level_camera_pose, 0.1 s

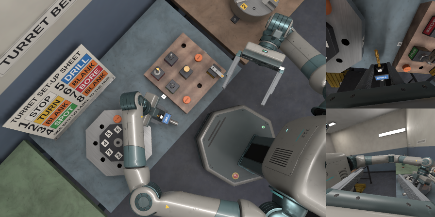R 280 848 106, -46 7 -89, -84 29 46, 128. L 4 1130 36, 42 89 -18, 40 0 92, 48. Camera 1221, 1 100 6, 100 -1 0
R570712276454507411416529546128 L501782259542589482540500592048

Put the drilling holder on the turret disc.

L495769259534593489530500595037
